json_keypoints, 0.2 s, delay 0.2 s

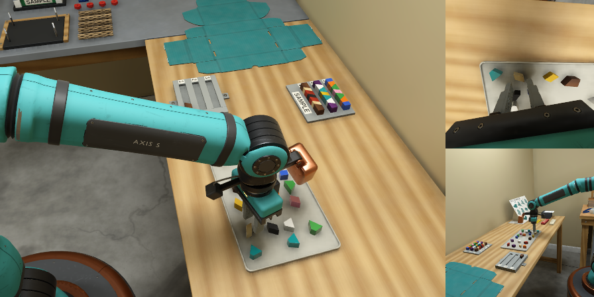R 542 -244 48, 0 0 -100, 12 99 0, 29. Camera 215 -580 758, 41 55 -73, 80 -60 0
{"arm": {"points": [542.0, -243.5, 167.6, 539.0, -268.0, 47.7, 544.7, -219.3, 47.6]}}

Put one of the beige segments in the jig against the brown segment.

{"arm": {"points": [542.2, -242.4, 155.0, 539.2, -266.8, 35.1, 544.5, -218.1, 35.0]}}
